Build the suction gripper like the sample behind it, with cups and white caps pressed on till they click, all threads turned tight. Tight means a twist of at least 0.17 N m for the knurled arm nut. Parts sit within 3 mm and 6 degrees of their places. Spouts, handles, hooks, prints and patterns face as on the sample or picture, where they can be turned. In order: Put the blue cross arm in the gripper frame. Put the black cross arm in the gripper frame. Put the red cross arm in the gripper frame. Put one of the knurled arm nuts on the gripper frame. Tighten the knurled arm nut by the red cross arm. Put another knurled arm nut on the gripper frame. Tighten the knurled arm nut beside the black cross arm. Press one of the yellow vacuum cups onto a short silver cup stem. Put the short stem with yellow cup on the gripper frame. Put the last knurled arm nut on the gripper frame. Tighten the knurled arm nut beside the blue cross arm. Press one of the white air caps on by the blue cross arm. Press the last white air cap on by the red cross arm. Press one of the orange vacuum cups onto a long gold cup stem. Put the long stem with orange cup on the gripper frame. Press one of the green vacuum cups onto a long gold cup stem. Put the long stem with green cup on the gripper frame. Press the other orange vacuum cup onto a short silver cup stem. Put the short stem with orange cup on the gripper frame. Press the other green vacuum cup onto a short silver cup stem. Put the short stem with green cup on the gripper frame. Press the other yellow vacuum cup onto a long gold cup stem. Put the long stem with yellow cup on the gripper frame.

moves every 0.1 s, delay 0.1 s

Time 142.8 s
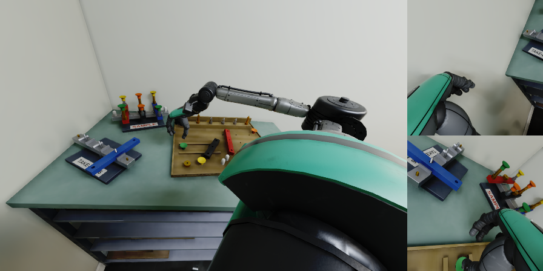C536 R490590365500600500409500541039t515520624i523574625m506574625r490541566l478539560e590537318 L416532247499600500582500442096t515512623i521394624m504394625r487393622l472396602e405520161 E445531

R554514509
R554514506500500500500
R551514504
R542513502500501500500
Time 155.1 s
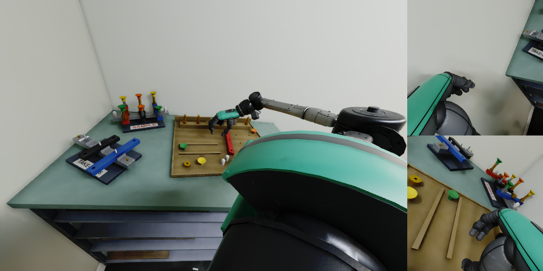C536 R535598386481598501402481506038t515520624i523573625m506574625r491540566l479539559e596539311 L416533247499600500582501442096t515512623i521394624m504394625r487393622l472396602e405520161 E445531

R540510503
R527508502500498500500
R513505501
hold
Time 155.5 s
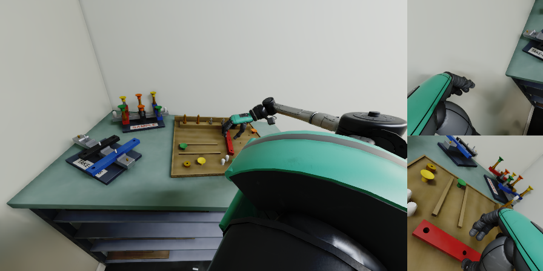C536 R548601387480598501402480503038t515520624i523573625m506574625r491540566l479539559e597540310 L416533247499600500582501442096t515512623i521394624m504394625r487393622l472396602e405520161 E445531

hold
hold
R499505499
R498511498
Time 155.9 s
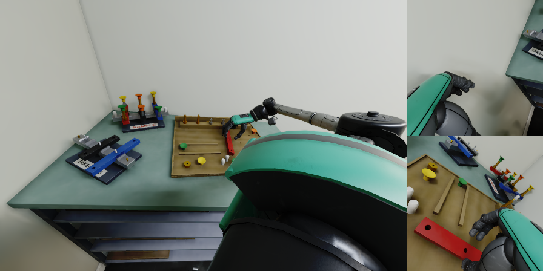C536 R548602387480598501402480503038t515520624i523573625m506574625r491540566l479539559e597540311 L416533247499600500582501442096t515512623i521394624m504394625r487393622l472396602e405520161 E445531

R498513498
R499512499
R500507500
hold
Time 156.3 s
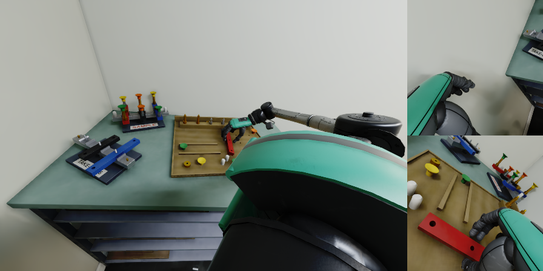C536 R547607386480598501402480503038t515520624i523573625m506574625r491540566l479539559e596541311 L416533247499600500582501442096t515512623i521394624m504394625r487393622l472396602e405520161 E445531

hold
R500500500t500502500i500497500m500497500
R500501500t500508500i500492500m500492500
Rt500503500i500497500m500497500
Rt500506499i500498499m500498499r500500499l500500499
Rt501511498i500496499m500496498r500500497l500500498
